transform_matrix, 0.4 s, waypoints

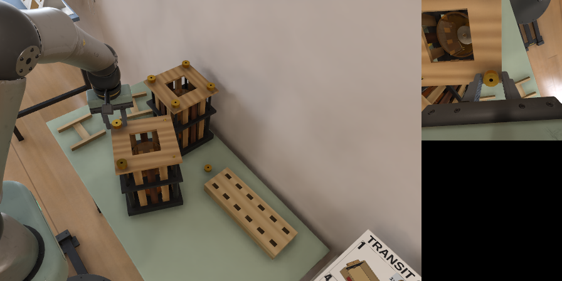R 416 189 277, 0 0 -100, -94 35 0, 36. Base. Camera 214 -436 985, 42 46 -78, 78 -62 6
matrix: -0.353 -0.936 0.001 0.416 -0.936 0.353 0.002 0.189 -0.002 0.000 -1.000 0.277; gripper: 0.036
base: 0.000 0.000 0.000

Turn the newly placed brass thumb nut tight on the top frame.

matrix: 0.506 -0.863 -0.002 0.416 -0.863 -0.506 0.001 0.189 -0.002 0.001 -1.000 0.277
base: 0.000 0.000 0.001
